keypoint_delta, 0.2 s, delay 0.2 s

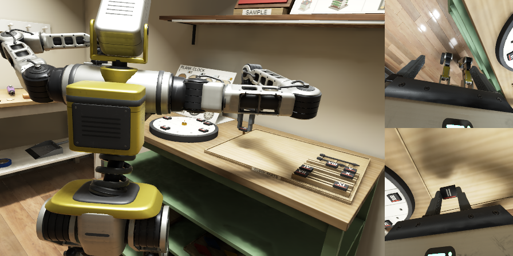R 227 287 1021, 0 100 -1, 75 -1 -66, 35. L -359 217 1107, 0 100 0, 100 0 0, 110. Base. Camera 388, 2 29 96, 100 -8 0

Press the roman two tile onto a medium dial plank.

R443500584526500478473500524 L500500500 B500500500
